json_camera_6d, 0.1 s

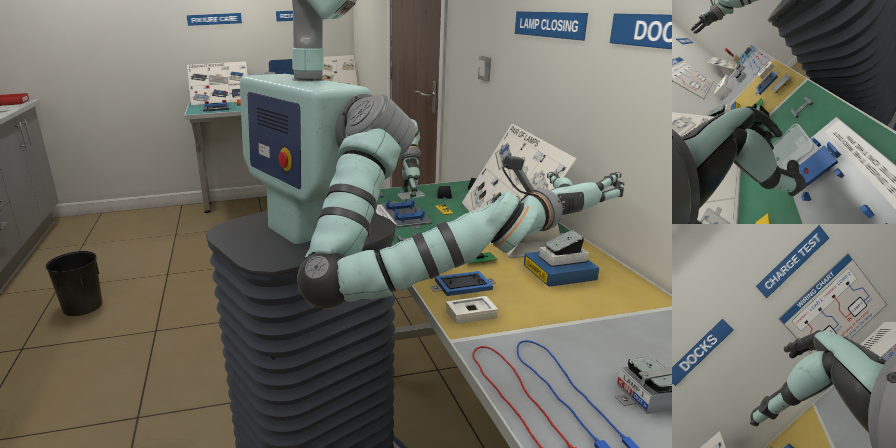R 413 -77 901, 42 -40 81, 90 9 -42, 81, tips 13 -10 103, 18 89 104, 3 90 105. L 226 -88 1672, -3 94 35, -21 -35 91, 26, tips 14 -14 91, 13 -66 92, 5 -38 53. Base. Camera 652, -4 -92 -38
{"right": {"position": [0.413, -0.077, 0.901], "rotation": [-0.101, -0.910, -0.401, 0.902, 0.086, -0.422], "gripper": 0.081, "thumb": [0.013, -0.010, 0.103], "index": [0.018, 0.089, 0.104], "middle": [0.003, 0.090, 0.105]}, "left": {"position": [0.226, -0.088, 1.672], "rotation": [-0.977, 0.049, -0.208, -0.212, -0.348, 0.913], "gripper": 0.026, "thumb": [0.014, -0.014, 0.091], "index": [0.013, -0.066, 0.092], "middle": [0.005, -0.038, 0.053]}, "base": [0.000, 0.000, 0.000]}

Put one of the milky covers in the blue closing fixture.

{"right": {"position": [0.413, -0.077, 0.901], "rotation": [-0.102, -0.910, -0.402, 0.902, 0.086, -0.422], "gripper": 0.081, "thumb": [0.013, -0.010, 0.103], "index": [0.018, 0.089, 0.104], "middle": [0.003, 0.090, 0.105]}, "left": {"position": [0.221, -0.062, 1.685], "rotation": [-0.980, 0.028, -0.195, -0.192, -0.352, 0.916], "gripper": 0.011, "thumb": [0.013, -0.018, 0.090], "index": [0.013, -0.062, 0.091], "middle": [0.005, -0.038, 0.053]}, "base": [0.000, 0.000, 0.000]}
